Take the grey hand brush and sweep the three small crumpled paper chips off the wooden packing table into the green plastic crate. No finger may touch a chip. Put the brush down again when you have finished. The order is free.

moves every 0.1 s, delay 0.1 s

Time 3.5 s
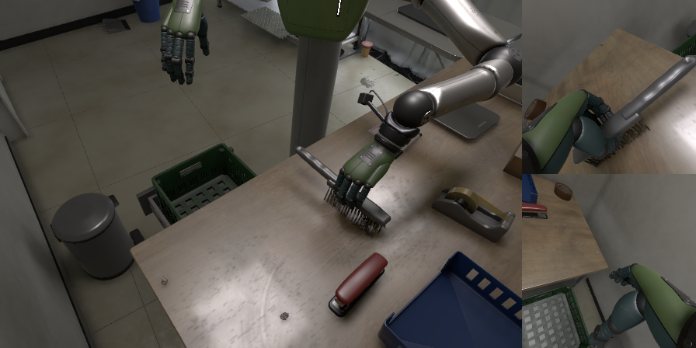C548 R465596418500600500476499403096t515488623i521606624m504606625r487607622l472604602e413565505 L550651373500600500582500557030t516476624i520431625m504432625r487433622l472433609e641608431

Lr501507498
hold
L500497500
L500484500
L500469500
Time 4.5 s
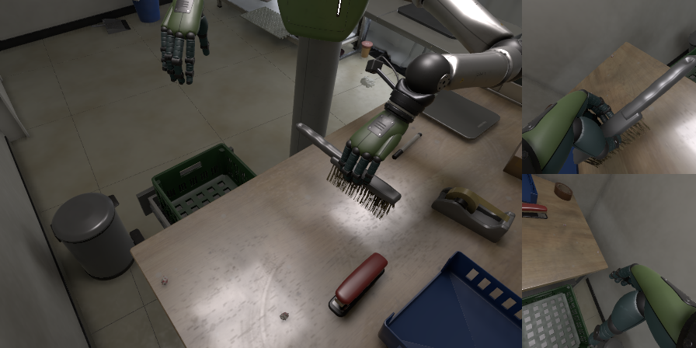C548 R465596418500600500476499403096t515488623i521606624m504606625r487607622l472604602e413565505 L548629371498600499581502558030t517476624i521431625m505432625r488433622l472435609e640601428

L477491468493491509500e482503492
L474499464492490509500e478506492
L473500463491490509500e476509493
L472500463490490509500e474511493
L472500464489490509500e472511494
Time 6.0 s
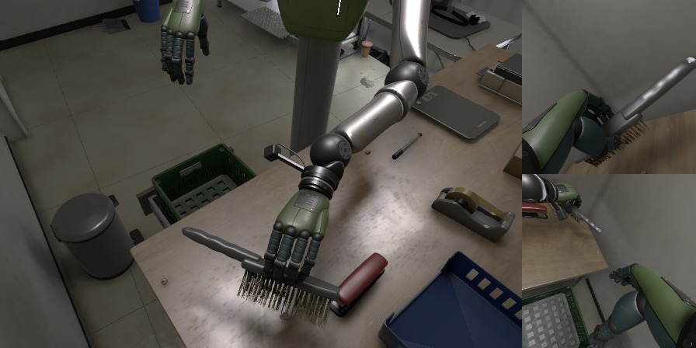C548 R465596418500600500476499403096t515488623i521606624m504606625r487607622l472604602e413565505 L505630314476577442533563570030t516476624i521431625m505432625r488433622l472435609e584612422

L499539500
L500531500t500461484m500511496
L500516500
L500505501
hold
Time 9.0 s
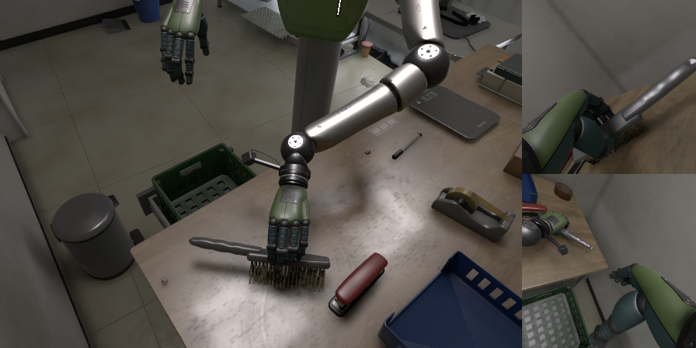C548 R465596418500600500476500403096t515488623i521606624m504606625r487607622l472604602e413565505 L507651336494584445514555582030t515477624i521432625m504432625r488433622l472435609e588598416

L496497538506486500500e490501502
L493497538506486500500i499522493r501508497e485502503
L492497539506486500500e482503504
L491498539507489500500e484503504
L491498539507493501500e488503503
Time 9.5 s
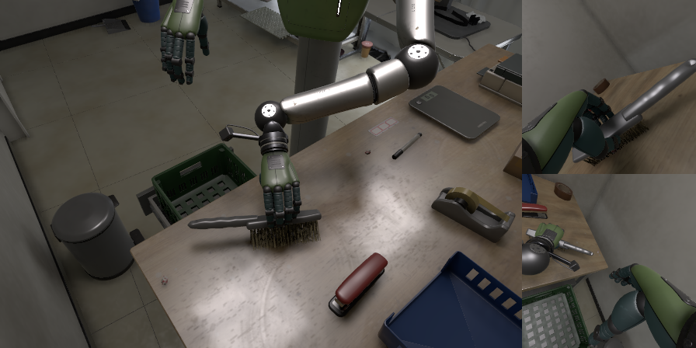C548 R465596418500600500476500403096t515488623i521606624m504606625r487607622l472604602e413565505 L505651357507589455492546589030t515477624i521432625m504432625r488433621l472435609e583598417

L491498540506496501500e492503503
L491498540506498501500e494503502
L491498540506500501500e494502502
L491498540506500501500e493498501
L491498541506500501500e492499502
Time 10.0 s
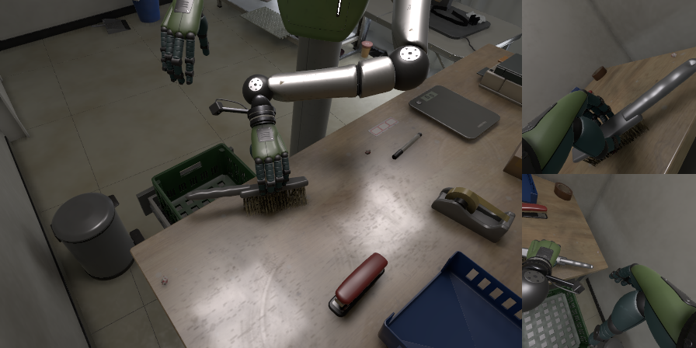C548 R465596418500600500476499403096t515488623i521606624m504606625r487607622l472604602e413565505 L500650379507594466486535593030t515476624i521432625m504432625r488433621l472435609e579600419

L491498540506500501500e492503503
L492499539506500501500e491505504
L492499540506500501500e490506505
L492494537506500501500e490504505
L493488533505500501500e490501504
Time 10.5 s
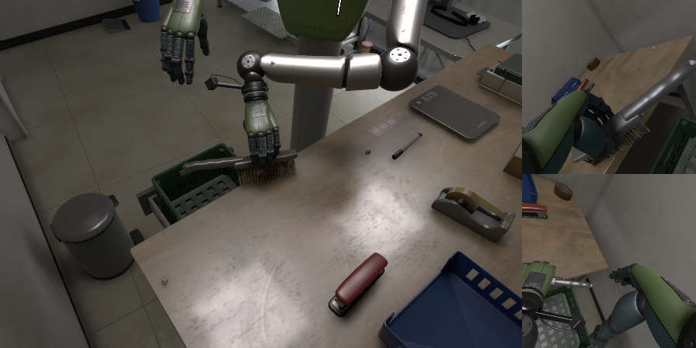C548 R465596418500600500476499403096t515488623i521606624m504606625r487607622l472604602e413565505 L496650401505597476485525596030t515476624i521432625m504432625r488433621l472435609e574602420

L495476523503500500500e491493500
L498464513e493475495
L506460507502502500500e504460488
L516464507504505501500r500507498e518456485
L530477508506510501500e536459484
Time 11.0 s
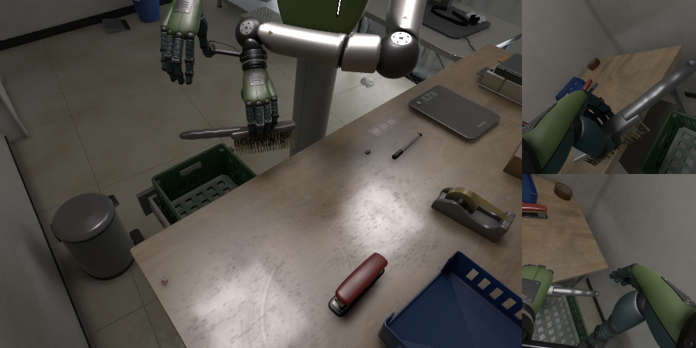C548 R465596418500600500476499403096t515488623i521606624m504606625r487607622l472604602e413565505 L496634411503598481488519597030t515476624i521432625m504432625r488433621l472435609e571593419

L542489508509514500500e554465485
L548497508511515500500e563479490
L549499509511516500500e567491495
L548500509511516499500e567497501
L547499509510516498500e566498507
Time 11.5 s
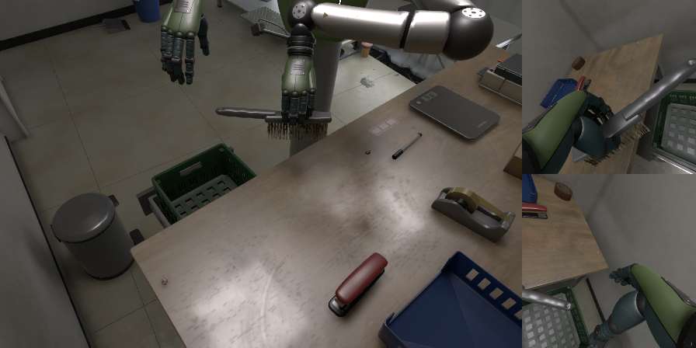C548 R465596418500600499476499403096t515488623i521606624m504606625r487607622l472604602e413565505 L519630417500600498514502599030t515476624i521431625m504432625r487433622l472435609e600578413

L546499509510516498500e564501512
L545500509510516497500e561504517
L544500509510516496500e557501521
L544501510510516496500e553497524
L544501511510516496500
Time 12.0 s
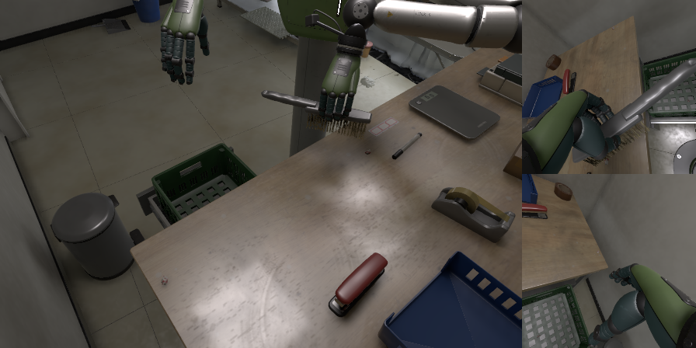C548 R465596418500600499476499403096t515488623i521606624m504606625r487607622l472604602e413565505 L544630423507599516542483589030t515476624i521431625m504432625r487433622l472435609e634579420

L543501511509516495500
L535510509507513495500
L525523507505509496500
L514531504503505498500
L505531501
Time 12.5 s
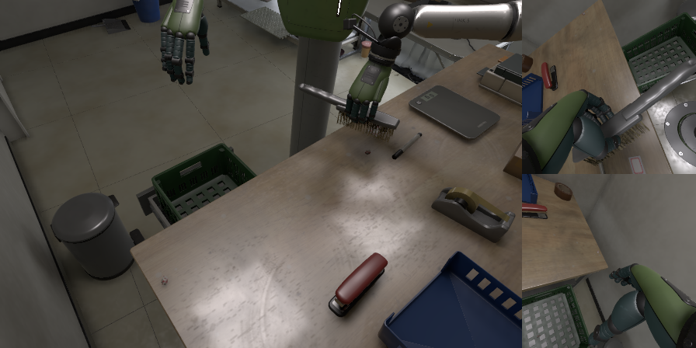C548 R465596418500600499476499403096t515488623i521606624m504606625r487607622l472604602e413565505 L563637428519595526560468574030t515476624i521431625m504432625r487433622l472435609e654579433

L501521499
L500508500
hold
L499499500
hold
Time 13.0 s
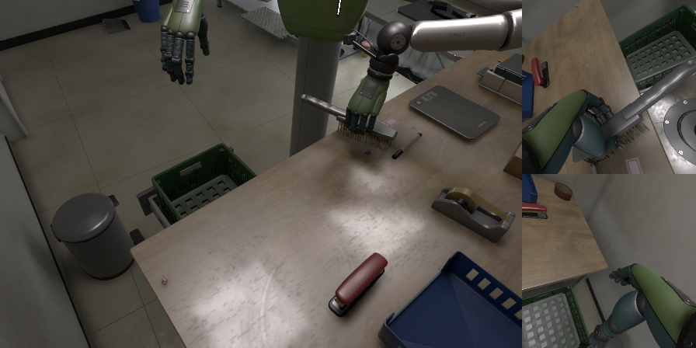C548 R465596418500600499476499403096t515488623i521606624m504606625r487607622l472604602e413565505 L564645428519595526560468573030t515476624i521431625m504432625r487433622l472435609e655583435

L498507499
L497518496
L491516488499502501500e491504493
L483507478498505501500
L477500475497510502500
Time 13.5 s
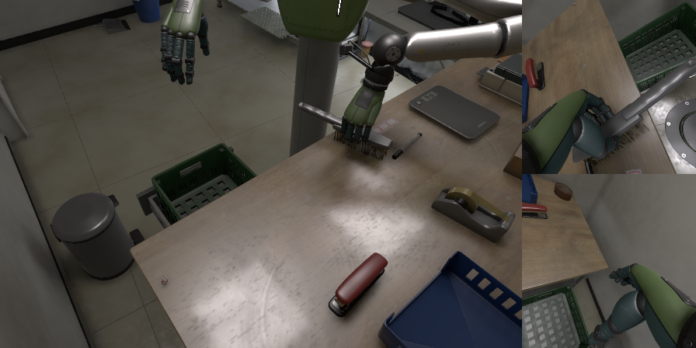C548 R465596418500600499476499403096t515488623i521606624m504606625r487607622l472604602e413565505 L561650425519595525562469572030t515476624i521431625m504432625r487433622l472435609e653585433

L476498478498515502500
L477498482498517502500
L477499484498517502500
L476499486498517503500
L474498487498518503500
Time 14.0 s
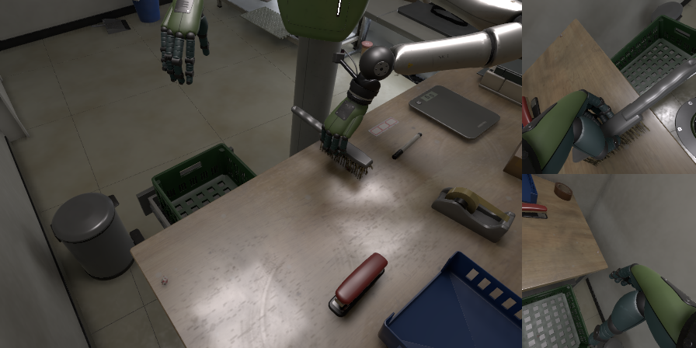C548 R465596418500600500476499403096t515488623i521606624m504606625r487607622l472604602e413565505 L548650413522596516581473552030t515476624i521431626m504432625r487433622l472435609e643586426

L474499489498518502500
L473499491498517502500e478499489
L473499493499517503500e477499490
L473499494499518503500
L472499496499518503500
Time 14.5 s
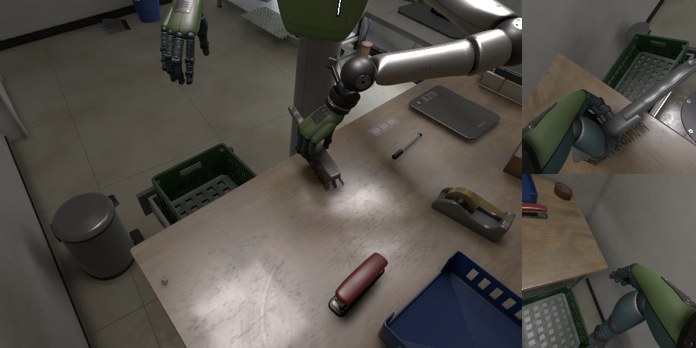C548 R465596418500600500476499403096t515488623i521606624m504606625r487607622l472604602e413565505 L533650408521598506595479522030t515476624i521431625m504432625r487433622l472435609e631586420

L471499498500518503500
L472499500500517503500
L472499501499517503500
L472500503500517503500
L472500505500517503500
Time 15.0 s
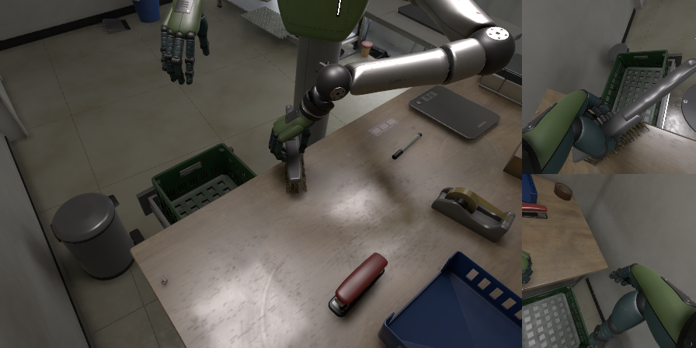C548 R465596418500600500476499403096t515488623i521606624m504606625r487607622l472604602e413565505 L517650407516599499598484490030t515476624i521431625m504432625r487433622l472435609e617589416

L470499507500515503500e471503497
L467499509500510503500e469502497
L464498510501505503500e468504499
L463498511501502503500e469504500
L469491509500501503500e475499500
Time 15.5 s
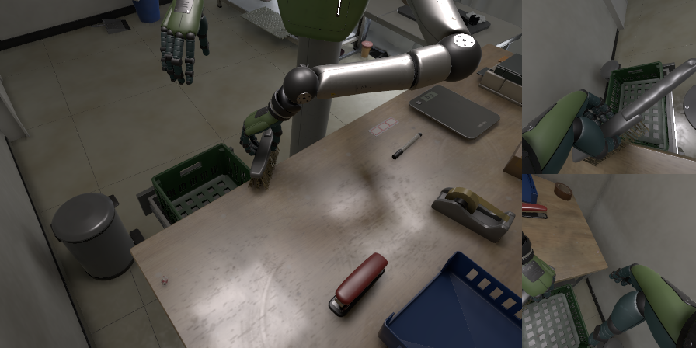C548 R465596418500600500476499403096t515488623i521606624m504606625r487607622l472604602e413565505 L499650411510599498595490470030t515476624i521431625m504432625r487433622l472435609e601592414

L480482506e484492499
L490482502
hold
hold
hold
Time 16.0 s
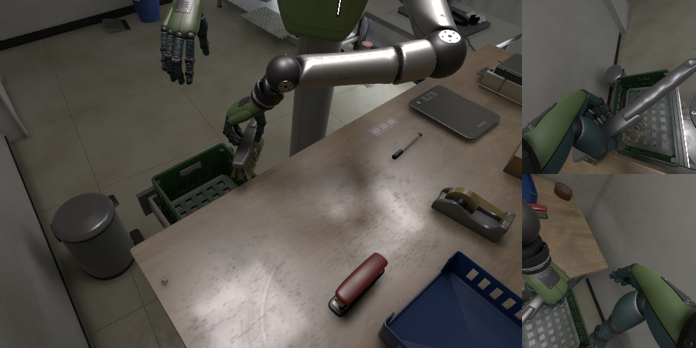C548 R465596418500600500476499403096t515488623i521606624m504606625r487607622l472604602e413565505 L491644413508600497595491470030t515476624i521431625m504432625r487433622l472435609e593590414

L500499501
L500499500500499500500
L503499491501494501500
L507499480501488501500
L509499473500484501500
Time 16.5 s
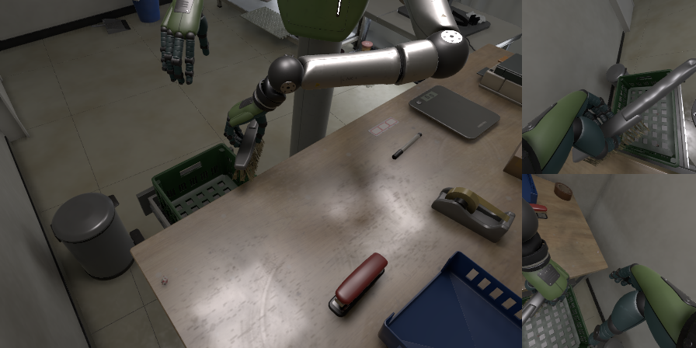C548 R465596418500600499476499403096t515488623i521606624m504606625r487607622l472604602e413565505 L492644410508600499597492476030t515476624i521431625m504432625r487433622l472435609e594590414

L508499473500483502500
L509500473500483502500
L509500473500483501500
L509499472500482501500
L509499473499483502500e509494499
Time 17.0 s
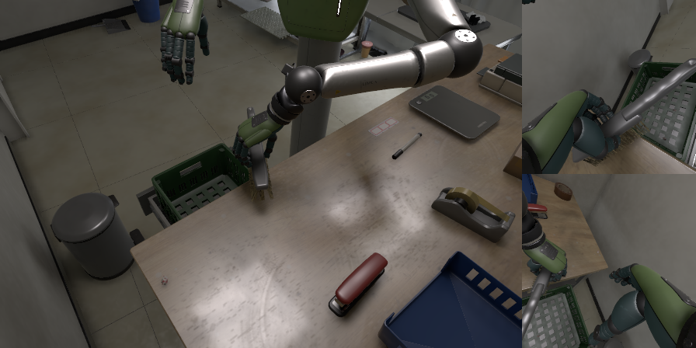C548 R465596418500600499476499403096t515488623i521606624m504606625r487607622l472604602e413565505 L497644395505600501600495508030t515476624i521431625m504432625r487433622l472435609e600589414

L509499473499483502500
L510499472499483501500
L509499472499483501500
L509499472499483502500
L509499472499483502500
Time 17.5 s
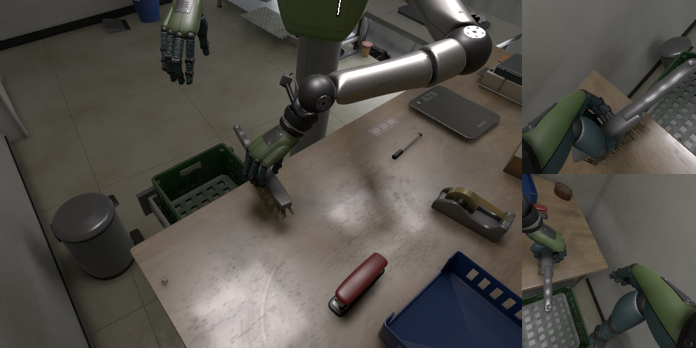C548 R465596418500600499476499403096t515488623i521606624m504606625r487607622l472604602e413565505 L502644380502600501592498540030t515476624i521431625m504432625r487433622l472435609e604587414

L510501473499483501500
L508506478499486501500
L505513485499491501500
L502514492500495500500e497503500
L501510497
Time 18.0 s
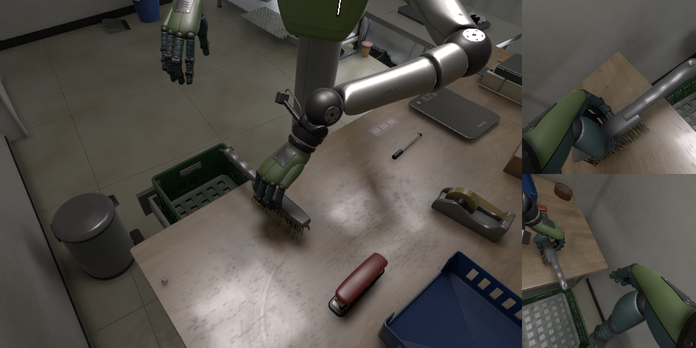C548 R465596418500600500476499403096t515488623i521606624m504606625r487607622l472604602e413565505 L506648369500600500579500561030t515476624i521431625m504432625r487433622l472435609e604589414

L500505500
hold
hold
Lt501466488i499520494m500510496r501507498
L500500500t500485497i500508498m500504499r501503499
Lt500501500i500499500m500499500r500499500
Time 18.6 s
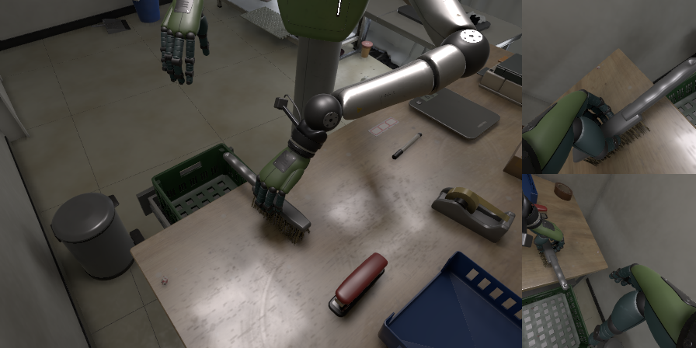C548 R465596418500600499476499403096t515488623i521606624m504606625r487607622l472604602e413565505 L506651368500600500579500562030t515476624i521431625m504432625r487433622l472435609e604589414

Ll500499500
Lt500501499i500498500m500498500r500498500l500497500
Lt500501500i500498500m500498500r500498500l500496500
Lt500504500i500496500m500496500r500495500l500494500
Lt500508500i500491500m500491500r500490500l500487500
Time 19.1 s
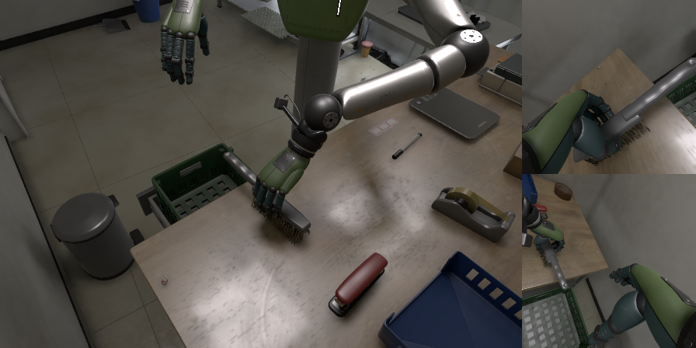C548 R465596418500600500476499403096t515488623i521606624m504606625r487607622l472604602e413565505 L506651368500600500579500562035t515480624i521429626m504429625r488431622l472432609e604589414

Lt500511500i500487500m500486500r500487500l500483500
Lt500514500i500484500m500483500r500485500l501484500
Lt500516500i500483500m500482500r500483500l501487498
Lt500517500i500483500m500482500r500484499l501488496
Lt500517498i500488499m500484499r500482500l500488495
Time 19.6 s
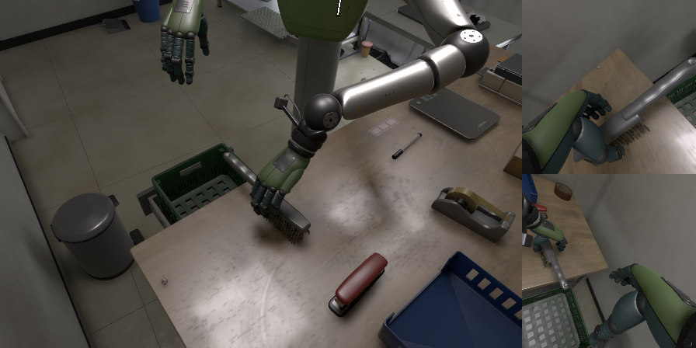C548 R465596418500600499476499403096t515488623i521606624m504606625r487607622l472604602e413565505 L506651368500600500579500562071t515496624i521409626m504410626r488411622l473411609e604589414

Li500491498r500487500l499489495
Lt500505499m500495500r500493500l499492496
hold
hold
hold
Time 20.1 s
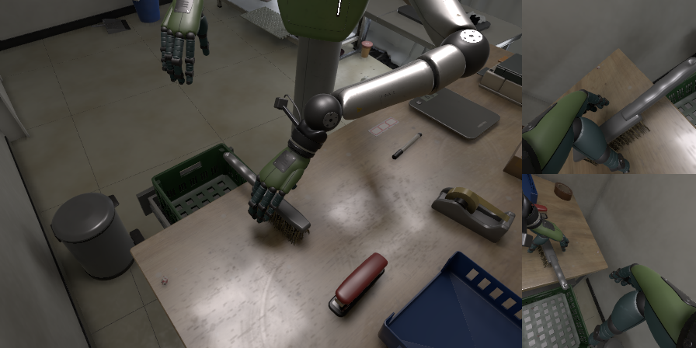C548 R465596418500600499476499403096t515488623i521606624m504606625r487607622l472604602e413565505 L506651368500600500579500562096t515512623i521395625m504393625r487394622l472396602e604589414

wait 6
L500499500
L500487500
L501471500
L506460500
L514458499
L528465498500499500500e528481502
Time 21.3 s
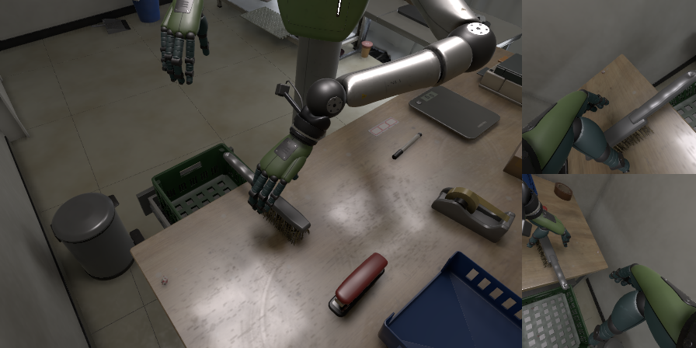C548 R465596418500600499476499403096t515488623i521606624m504606625r487607622l472604602e413565505 L507640368500600500579500562096t515512623i521395625m504393626r487394622l472395602e606585414

L542474497e539484505
L550480497500498500500e544489509
L551483497500498500500e544493512
L551484497e542494514
L552483497501498500500e540494516
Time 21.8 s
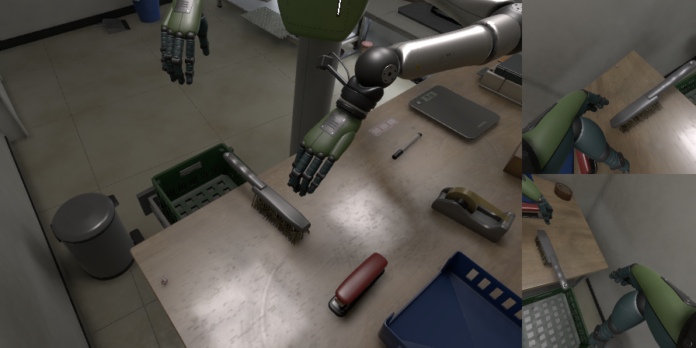C548 R465596418500600499476499403096t515488623i521606624m504606625r487607622l472604602e413565505 L529625367500600499577501564096t515512623i521395625m504393626r487394622l472395602e626578417

L552483497e539494518
L552484497500498500500e536494519
L552483496
L552483497500499499500
L551483497501498499500
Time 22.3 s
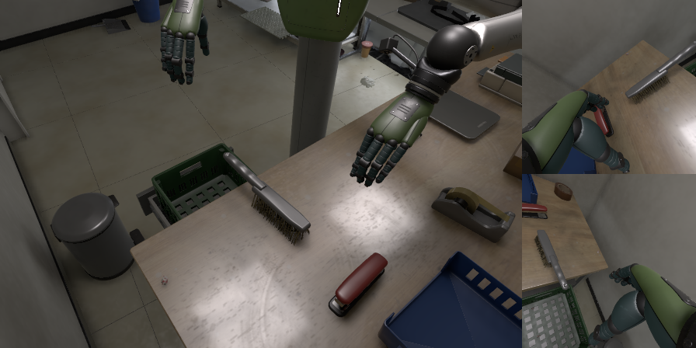C548 R465596418500600499476499403096t515488623i521606624m504606625r487607622l472604602e413565505 L558616365499600499575501566096t515512623i521395625m504393626r487394622l472395602e647575428

L550484497501498500500
L551484496500498500500
L552484496
L548484497500499500500
L541486497500498500500
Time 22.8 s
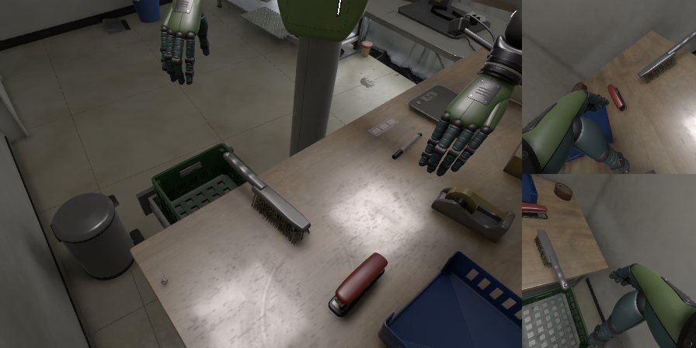C548 R465596418500600499476499403096t515488623i521606624m504606625r487607622l472604602e413565505 L586607364500600500573500568096t515512623i521395625m504393626r487394622l472395602e662574440

L526492499
L510497499
hold
L499500500
hold
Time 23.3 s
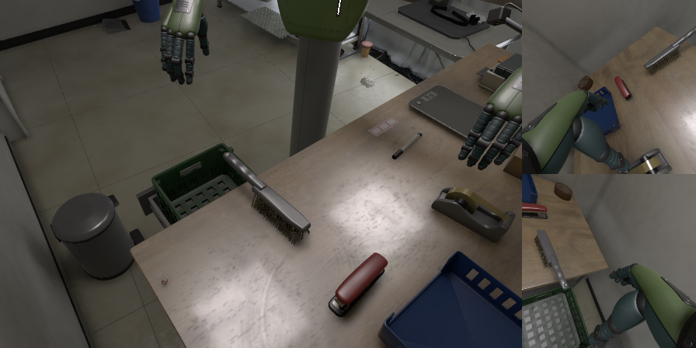C548 R465596418500600500476499403096t515488623i521606624m504606625r487607622l472604602e413565505 L598603363500600500572500570096t515512623i521395625m504393626r487394622l472395602e666573445

hold
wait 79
R507507489499504498500t500504501i500496501m500496500r500496500l500497502
R515515478499508495500t500510501i500490501m500490500r500490500l500493504
R522520471498510493500t500511501i500488501m500488500r500488500l500491504
R523521469497511493500t500513500i500488500m500488500r500488500l501491504
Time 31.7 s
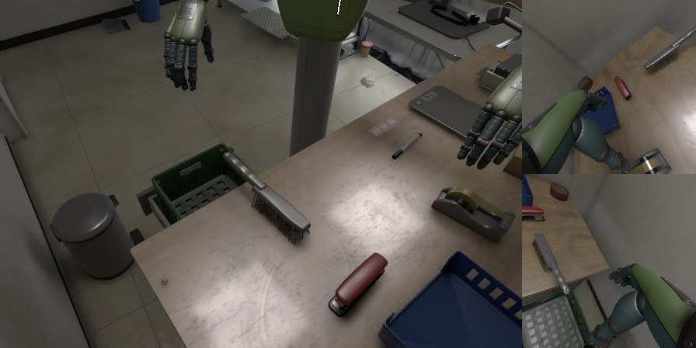C548 R468599413503600499470500405094t515492624i521600625m504602625r488602622l472601604e416567500 L598603363500600500572500570096t515512623i521395625m504393626r487394622l472395602e666573445

R524523468497512493500t500512500i500489500m500488500r500488500l501492503
R525523467496512493500t500505500i500498500m500499500r500494500e521511470
R525523468496511494500t501519499i500490500m500494500r500495500l500494501e521511472
R525523469496512494500t500503500i500497500e523514473
R526523469495512493500t500512500i500494500e524516474
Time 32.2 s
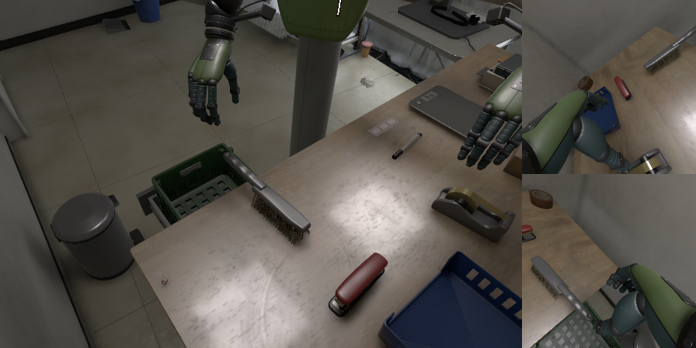C548 R482611396516598491450500413064t515509624i521587626m504590625r488587622l473589609e426573483 L598603363500600500572500570096t515512623i521395625m504393626r487394622l472395602e666573445

R526524470495512494500t499494500i500502500r500499500e526517476
R526525471495511494500e528518476
R526528471495510495500t500493500e529519478
R522532474495508496500e528520481
R519536477496506498500e526520485
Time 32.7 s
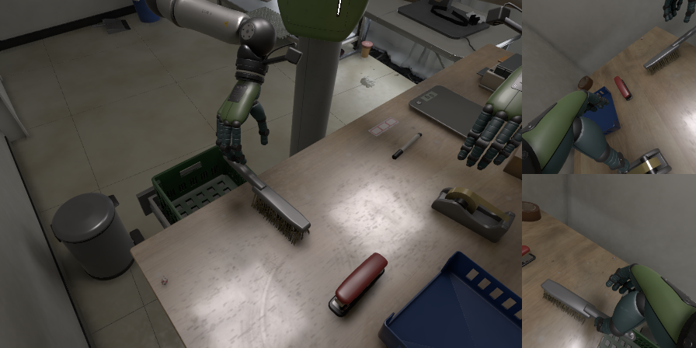C548 R497625379524595479433501426059t515510624i521584626m504584625r488585622l473587609e442583470 L598603363500600500572500570096t515512623i521395625m504393626r487394622l472395602e666573445

R514534483498503499500
R510527489
R504515495
hold
hold
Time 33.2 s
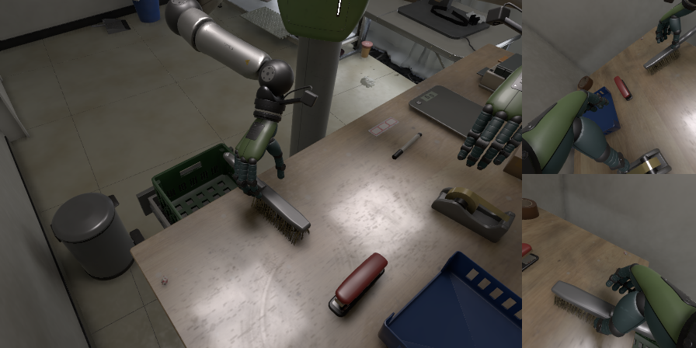C548 R504640370525593475429500430060t515509625i521584626m504584625r488585622l473587609e452591465 L598603363500600500572500570096t515512623i521395625m504393626r487394622l472395602e666573445

hold
hold
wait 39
R502511499t500505500i500496500m500495500r500496500l500494500
R504521498r500495500
R503524498t500505500i500496500m500495500r500495500l500494500
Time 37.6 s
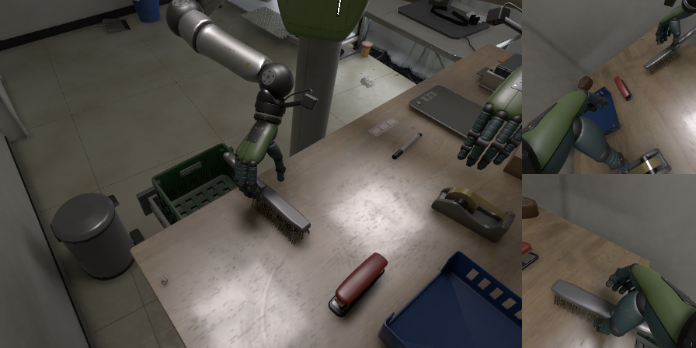C548 R505643370525593475429500429056t515511625i521582626m504582625r488583622l473583609e452592465 L598603363500600500572500570096t515512623i521395625m504393626r487394622l472395602e666573445

R501518499t500504500i500495500m500495500r500495500l500494500
R500511500t500504500i500495500m500495500r500495500l500494500
Rt500504500i500495500m500495500r500495500l500494500
Rt500504500i500494500m500495500r500495500l500494500
Rt500504500i500494500m500495500r500495500l500494500
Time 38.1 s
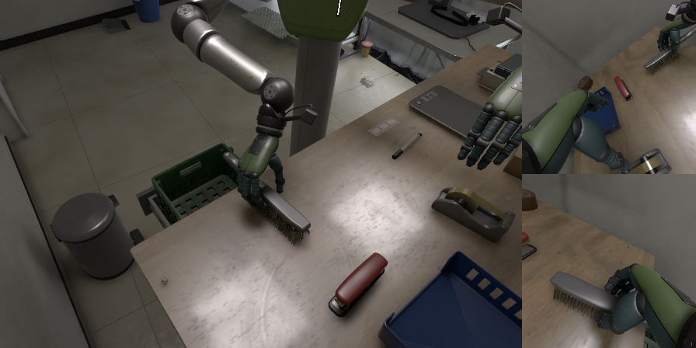C548 R505650370525593475429500430042t515518625i521575626m504574625r488575622l472574609e454597465 L598603363500600500572500570096t515512623i521395625m504393626r487394622l472395602e666573445

Rt500504500i500494500m500495500r500495500l500495500
Rt500505500i500494500m500495500r500495500l500495500
Rt500505500i500496500m500495500r500495500l500495500
Rt500507499i500495499m500498500r500493500l500497500
Rt502524493i500488496m500495497
